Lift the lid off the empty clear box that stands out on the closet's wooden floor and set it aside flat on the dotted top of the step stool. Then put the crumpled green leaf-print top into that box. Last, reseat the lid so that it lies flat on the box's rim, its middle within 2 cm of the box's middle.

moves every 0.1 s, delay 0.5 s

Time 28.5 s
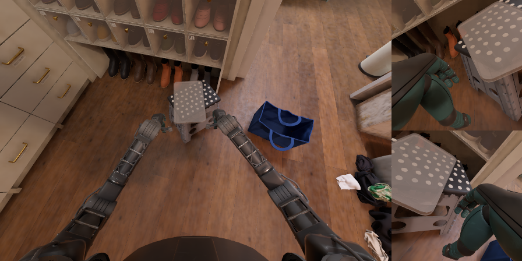C569 R530679330493600501502499600064t515507624i521586625m504587625r487587622e592639232 L451679322505600499520498402064t515493624i521414625m504414625r488413622e407641218 E500569

R513498466501499505500 L473501451492488498500
R512497466501499505500 L473501451493488499500e487483459
R512497466501500505500 L473501451493488499500e488480458
R512498467502500504500 L473501453493488498500e491479459
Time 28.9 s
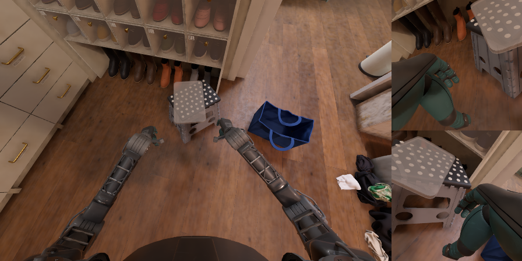C568 R534677317488599502501498600064t515507624i521586625m504587625r487587622e599638221 L442678304509599493533490406064t515493624i521414625m504414625r488413622e402639205 E500569

R511499469501499504500 L475501456493489499500e495479462
R508498477501499503500 L482501467495492499500e497483471
R506498486 L489500479497495500500
R503500495 L494500491498497500500
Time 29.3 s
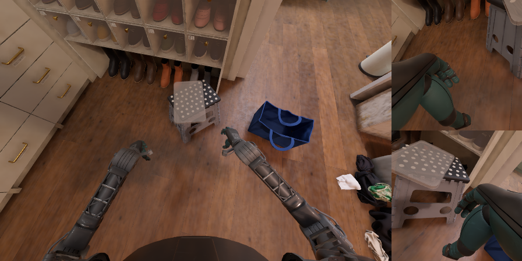C568 R540676301480598504501496600064t515507624i521586625m504587625r487587622e611632203 L430678281514598484550479416064t515493624i521414625m504414625r488413622e395632183 E500569

R500500499500500501500
hold
R500500500
hold
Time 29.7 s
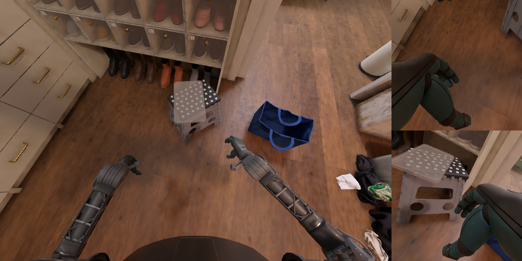C569 R544675290475597506500494600064t515507624i521586625m504587625r487587622e617626195 L422679265518596479560472425064t515493624i521414625m504414625r488413622e394626172 E500569

Lt500505500i500493499m500497500r500499500
Lt499519499i500478495m500485498r500492499
Lt499531493i499470491m500471493r500482497
Lt501535483i500466484m500463485r500470491
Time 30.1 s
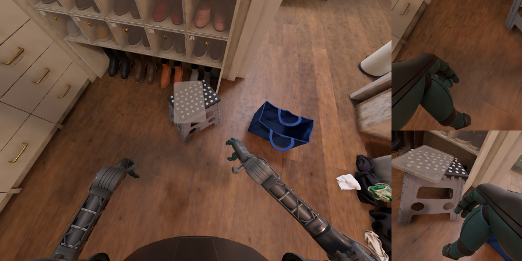C568 R544675288474596506501494600064t515507624i521586625m504587625r487587622e619625193 L421679263519596478562471427064t515493624i521414625m504414625r488413622e394624169 E500569

Lt502525484m500474488r500469488
Lt500513489i500488491m500487492r500475486
Lt500507493m500494495
Lt500502497m500496497
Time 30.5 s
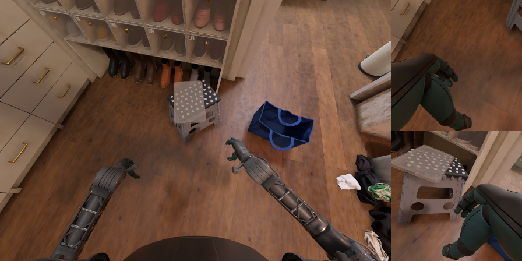C568 R545675288474596506500494600064t515507624i521586625m504587625r487587622e619625193 L421679263519596478562471427078t514500624i521405624m504409625r487411621e394624169 E500569

Li500499500
B499496497
B498490492
B496483486
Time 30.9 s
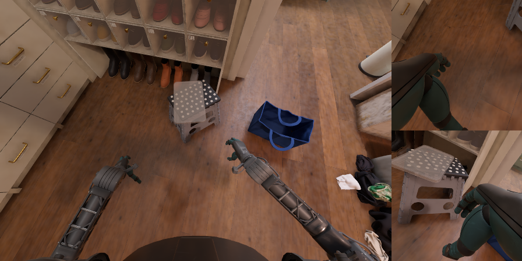C569 R545675288474596506500494600064t515507624i521586625m504587625r487587622e619625193 L421679263519596478562471427096t515535608i521371608m504373611r487373607e394624170 E500569

B494475481
B492467476
B491460471
R503500499 B491454466
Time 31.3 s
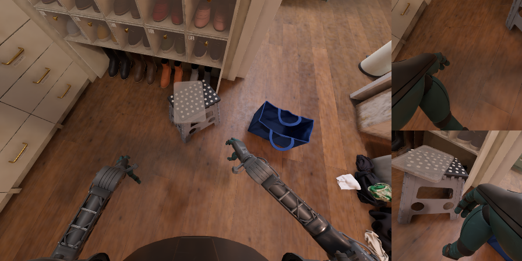C568 R544675288474596506501494600064t515507624i521586625m504587625r487587622e620625192 L420678263519596478562471427096t515536606i521370607m504370608r487369604e395624170 E500569

B492448462
B492443459
B493437455
B494433452
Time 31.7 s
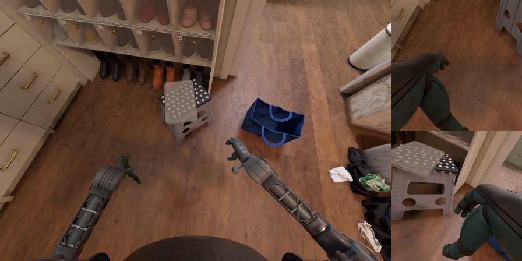C568 R544675288474596506501494600064t515507624i521586625m504587625r487587622e619625193 L420678263519596478562471427096t515536606i521370607m504370608r487369604e394624169 E500569

B496429450
B499427449
B502426448
B505426448
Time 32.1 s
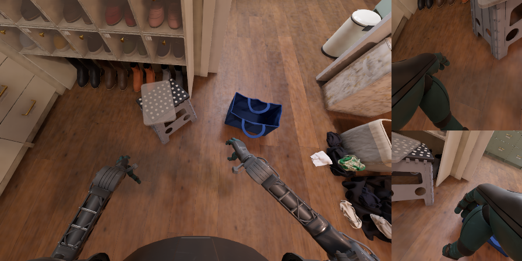C568 R544675289474596506501494600064t515507624i521586625m504587625r487587622e622625191 L420679263519596478562471427096t515536606i521370607m504370608r487369604e397624171 E500569

B508426448
B510428449
B512431451
B514435453
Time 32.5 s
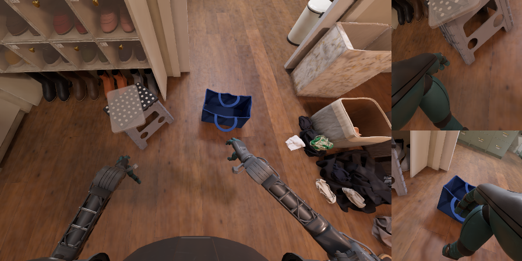C569 R545675288474596506500494600064t515507624i521586625m504587625r487587622e619625193 L421679263519596478562471427096t515536606i521370607m504370608r487369604e394624170 E500569

B515439455
B516445459
B516451463
B515458467
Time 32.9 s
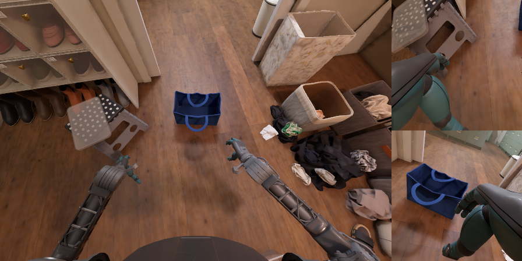C568 R545675288474596506500494600064t515507624i521586625m504587625r487587622e622625192 L421679263519596478562471427096t515536606i521370607m504370608r487369604e396624172 E500569

B514464472
B512471477
B510478482
B507485487
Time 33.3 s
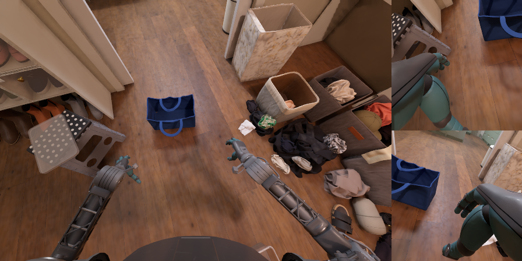C568 R545675288474596506500494600064t515507624i521586625m504587625r487587622e618625193 L421679263519596478562471427096t515536606i521370607m504370608r487369604e393624170 E500569

B503492493
B502496497
B503494495
B506488490
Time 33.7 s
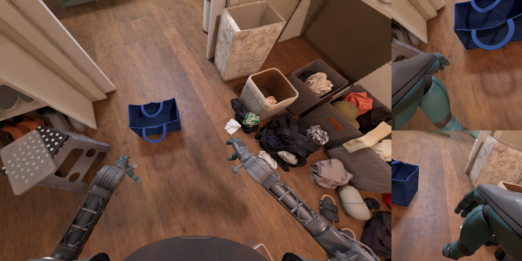C568 R545675289474596506500494600064t515507624i521586625m504587625r487587622e618625193 L421679263519596478562471427096t515536606i521370607m504370608r487369604e393624169 E500569

B510480483
B513473478
B517467472
B521462467
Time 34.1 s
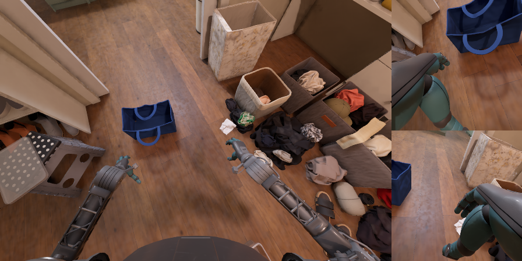C569 R545675288474596506500494600064t515507624i521586625m504587625r487587622e619625193 L421679262519596478562471427096t515536606i521370607m504370608r487369604e394624170 E500569

B525456462
B529452459
B533449455
B537446452
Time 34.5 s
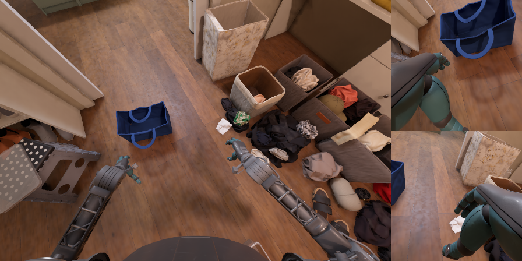C568 R544675288474596506501494600064t515507624i521586625m504587625r487587622e620625193 L420679263519596478562471427096t515536606i521370607m504370608r487369604e395624172 E500569

B541444449
B545444448
B548444447
B550445446
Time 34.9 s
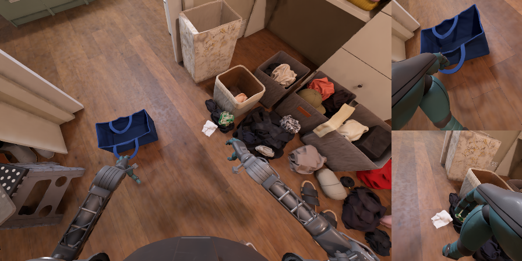C569 R544675288474596506501494600064t515507624i521586625m504587625r487587622e622625193 L420679263519596478562471427096t515536606i521370607m504370608r487369604e396624174 E500569

B553447446
B554451447
B554454448
B553458450
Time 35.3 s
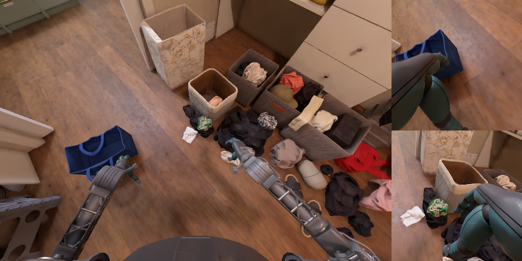C569 R545675288474596506500494600064t515507624i521586625m504587625r487587622e621625194 L421679263519596478562471427096t515536606i521370607m504370608r487369604e396624174 E500569

B552462453
B549467457
B545472460
B541476465
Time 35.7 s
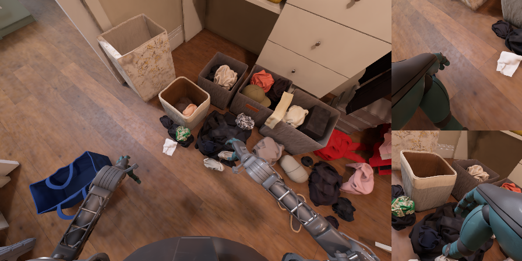C568 R545675289474596506500494600064t515507624i521586625m504587625r487587622e621625194 L421679263519596478562471427096t515536606i521370607m504370608r487369604e395624174 E500569

B536480469
B530485474
B524489480
B517492486
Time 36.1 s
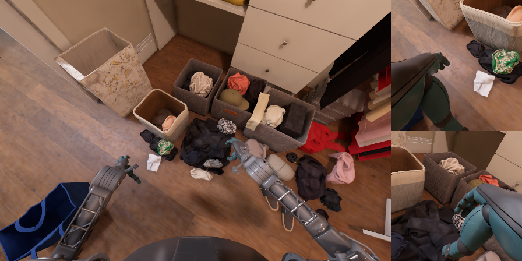C568 R545675289474596506500494600064t515507624i521586625m504587625r487587622e618625193 L421679263519596478562471427096t515536606i521370607m504370608r487369604e393624169 E500569

B510495491
hold
hold
hold
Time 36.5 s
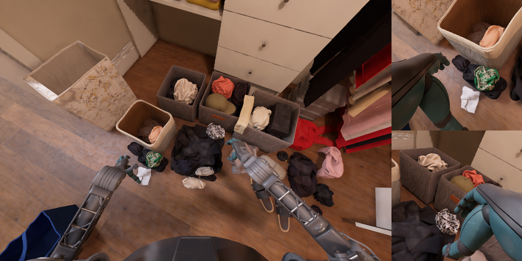C568 R545675289474596506500493600064t515507624i521586625m504587625r487587622e619625193 L421679263519596478562471427096t515536606i521370607m504370608r487369604e394624171 E500569

hold
hold
hold
hold
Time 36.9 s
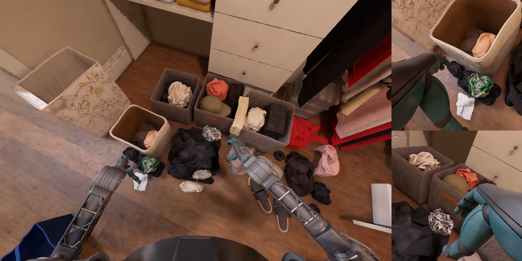C568 R545675289474596506500494600064t515507624i521586625m504587625r487587622e618625193 L421679263519596478562471427096t515536606i521370607m504370608r487369604e393624169 E500569

hold
hold
hold
L500506502
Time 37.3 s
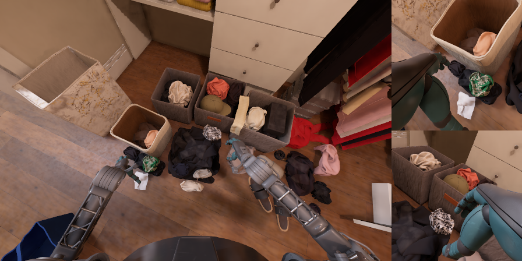C568 R545675288474596506501494600064t515507624i521586625m504587625r487587622e619625193 L421679263519596478562471427096t515536606i521370607m504370608r487369604e394624169 E500569

L499514505
L498525509
L497535512
L496542514
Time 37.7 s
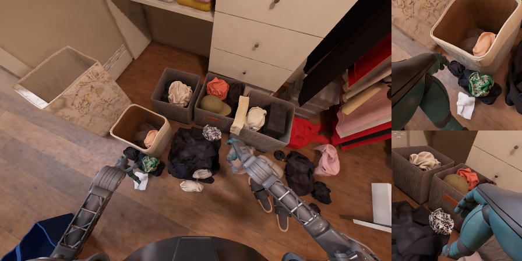C569 R545675288474596506500494600064t515507624i521586625m504587625r487587622e619625193 L420679263519596478562471427096t515536606i521370607m504370608r487369604e394624170 E500569

L496546515500499500500
L496548516
L495548516e509513518
L494547514e508512518
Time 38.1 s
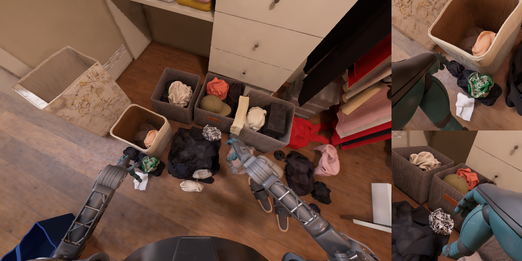C569 R545675288474596506501494600064t515507624i521586625m504587625r487587622e619625193 L420686265519596478562471427096t515536606i521370607m504370608r487369604e395627172 E500569

L493546513e509512518
L493546511e511512518
L493545510e511511519
L493542509e511510519
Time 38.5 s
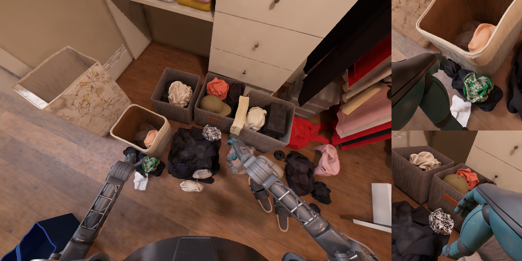C569 R545675288474596506501494600064t515507624i521586625m504587625r487587622e619625193 L418705272519595477562470427096t515536606i521370607m504370608r487369604e399633180 E500569

L494537509e511508518
L495527506e508506514
L497517504
L498508501
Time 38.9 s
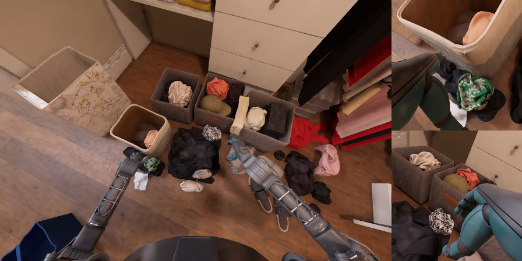C568 R545675288474596506501494600064t515507624i521586625m504587625r487587622e619625193 L415725277519595477562470427096t515536606i521370607m504370608r487369604e404638188 E500569

hold
hold
L500500500
L500501501
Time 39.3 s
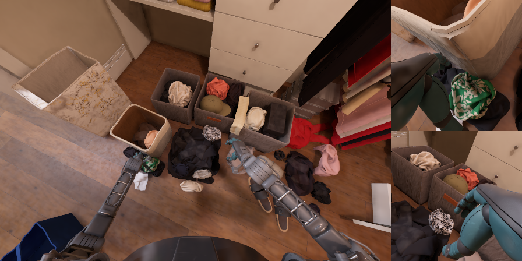C568 R545675288474596506501494600064t515507624i521586625m504587625r487587622e619625193 L413739280519595477562470427096t515536606i521370607m504370608r487369604e407641194 E500569

L500506501
L499512501
L499522501501499500500
L499528502
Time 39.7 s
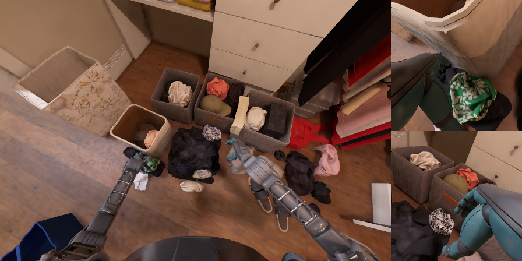C569 R545675288474596506501494600064t515507624i521586625m504587625r487587622e619625193 L412740280519596477562471427096t515536606i521370607m504370608r487369604e407641194 E500569

L499530502
L499527502
L499523501500500500500
L500520500
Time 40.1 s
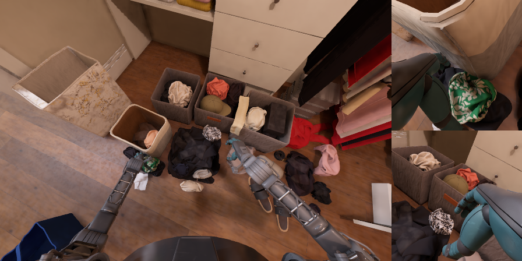C568 R545675288474596506500494600064t515507624i521586625m504587625r487587622e619625193 L412743280519596478562471427096t515536606i521370607m504370608r487369604e409642197 E500569

L500515500
L501510500
L500505500
L500502500
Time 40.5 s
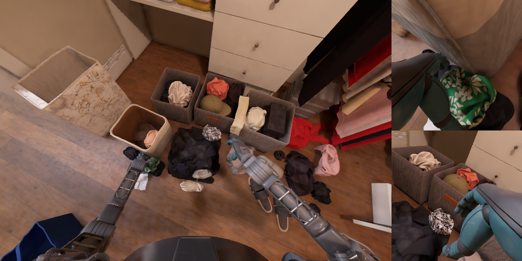C568 R545675288474596506501494600064t515507624i521586625m504587625r487587622e619625193 L411754281519596478563471428096t515536606i521370607m504370608r487369604e413644202 E500569

hold
Lt500496504i500506505m500505504r500505504
Lt500495505
Lt500496504i500506505m500505504r500504504
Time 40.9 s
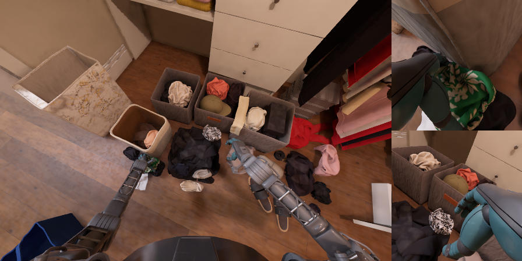C568 R545675288474596506501494600064t515507624i521586625m504587625r487587622e619625193 L411761281519596478563471428096t515536606i521370607m504370608r487369604e416645208 E500569

Lt500497503i500506504m500505504r500504504
Lt500498502i500506504m500504504r500504504
Lt500497502i500503502m500505504r500505504
Lt500497502i500498499m500505504r500506504
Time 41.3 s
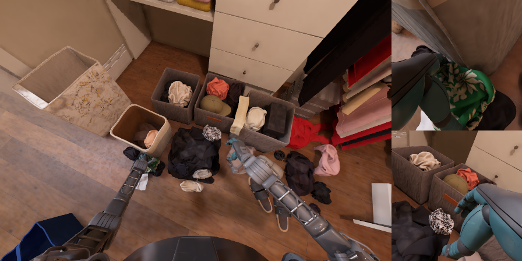C568 R545675288474596506501494600064t515507624i521586625m504587625r487587622e619625193 L411761281519596478563471428096t515533609i521374611m504373611r487373607e416645208 E500569

Lt500497502m500506504r500506504
Lt500497502m500506504r500505504
Lt500497502m500506504r500505503
Lt500497503m500506504r500505503
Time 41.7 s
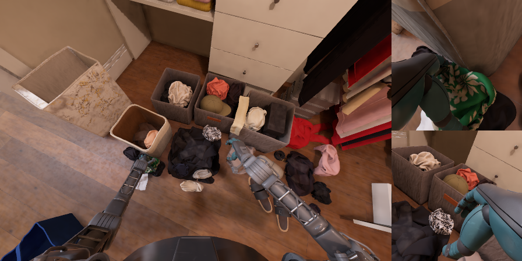C568 R545675288474596506500494600064t515507624i521586625m504587625r487587622e619625193 L411761281519596479563471428096t515530612i521380615m504377615r488378612e416645208 E500569

Lt500496503m500507504r500506503
Lt500496502m500507504r500505503
Lm500508503r500505503
Lt500495502i500503502m500504501r500498499
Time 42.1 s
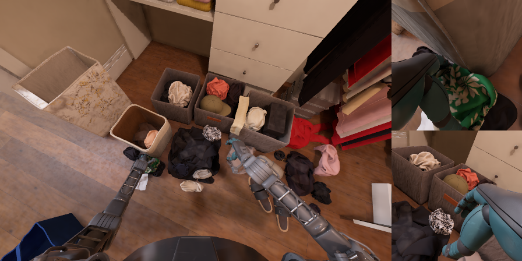C568 R545675288474596506500494600064t515507624i521586625m504587625r487587622e619625193 L411761281519596479563472427096t515526615i521378614m504382619r488385617e416645208 E500569

Lt500485505i500509505m500506501
Lt501473507i500515506m500509501
Lt501470506i500515505m500512501
Li499513504m500512502r500502501
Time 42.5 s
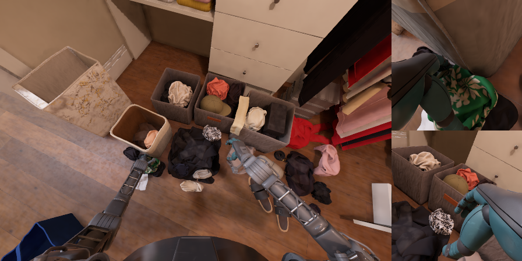C568 R545675288474596506500494600064t515507624i521586625m504587625r487587622e619625193 L411761281519596479563472427096t515522618i521378614m504387623r488391621e416645207 E500569

L500502498t501473504i499514505m500509503r500504502
L502502496i499512504m500507502r500505502
L504502494t499482502i500509504m500507502r500505502
L503501494t499479503i500515506m500513499r500511501
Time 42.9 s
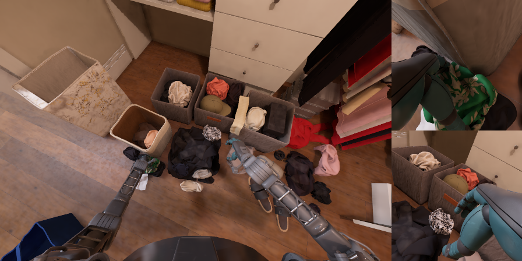C569 R545675288474596506500494600064t515507624i521586625m504587625r487587622e619625193 L412761281519596478563471428096t515515620i521387618m504392623r488388619e416645208 E500569

L503501494t498480502
L503500495i500514504m500507499r500507500
L504501494t501472496i500522502m500506500r500509500
L504501494m500504500
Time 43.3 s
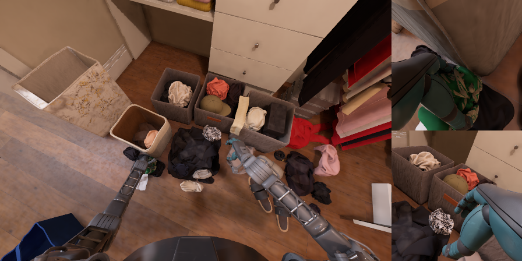C568 R545675288474596506501494600064t515507624i521586625m504587625r487587622e619625193 L412761280519596478563471428076t516494625i520401623m504405626r488393621e416645207 E500569

L505501493m500503500
L505501494
L505501494
L505501494t504474497i498518501
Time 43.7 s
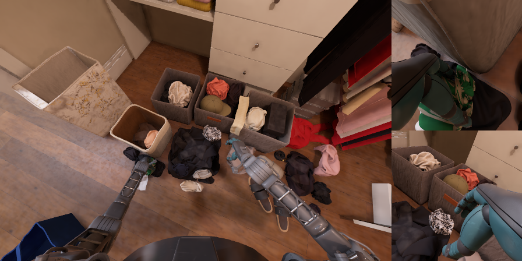C568 R545675288474596506500494600064t515507624i521586625m504587625r487587622e619625193 L414761278519596478563471428070t513494627i522402626m504415625r488405622e417645204 E500569

L505501495
L504501495
hold
L502500498
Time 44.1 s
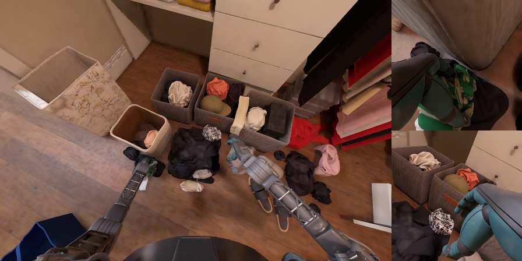C568 R545675288474596506500494600064t515507624i521586625m504587625r487587622e619625193 L415761276519596478563471428067t513492625i522404626m504417625r488410622e417645202 E500569

Li498517502m500501501
hold
L501501500499500499500
L500501500498500498500
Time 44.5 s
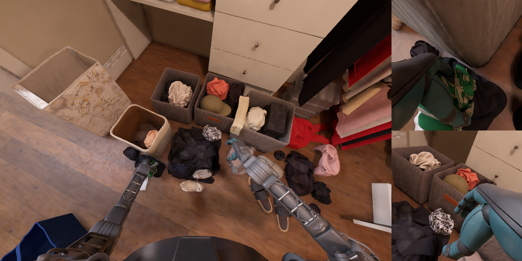C568 R545675288474596506500494600064t515507624i521586625m504587625r487587622e619625193 L417761275519596478563471428066t515492625i521405626m504416625r488410622e418645201 E500569

L500501500497500498500
L500501500497500498500
L501501500497500498500
L501501500497500497500
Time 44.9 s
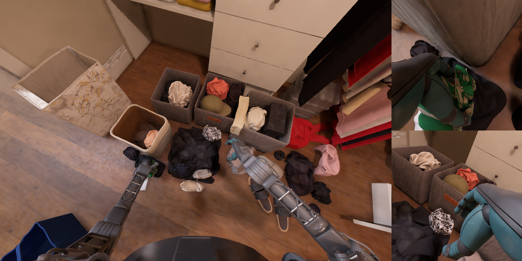C568 R545675288474596506500494600064t515507624i521586625m504587625r487587622e619625193 L417761274519596478563471428067t515491625i521404626m504415626r488410622e418645201 E500569

L500501500497500497500
L500501500497500498500i499517502
L501501500497500498500
L501501500498500497500
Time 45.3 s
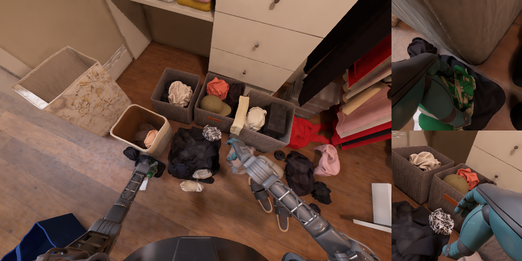C568 R545675288474596506501494600064t515507624i521586625m504587625r487587622e619625193 L417761274522594474562466429067t515491625i520404626m504415626r488410622e417645203 E500569

L501501500498500497500
L501501500497500498500
L501501500497500498500
L502501500497500497500i500516502m500502501
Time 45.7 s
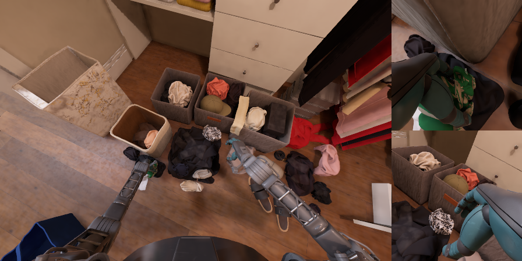C568 R545675288474596506501494600064t515507624i521586625m504587625r487587622e619625193 L417762274526592471561461431067t515491625i520404626m504415626r488410622e416645205 E500569

L501501499497501497500
L501502499497501497500
L501502499497500498500
L501502499497500498500
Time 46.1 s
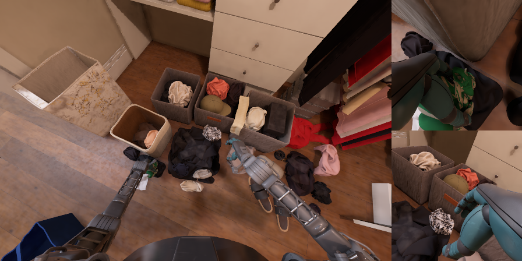C569 R544675288474596506501494600064t515507624i521586625m504587625r487587622e619625193 L417762274528590468560457432067t515491625i520403626m504415626r488410622e416645206 E500569

hold
L501501499499500499500
hold
hold
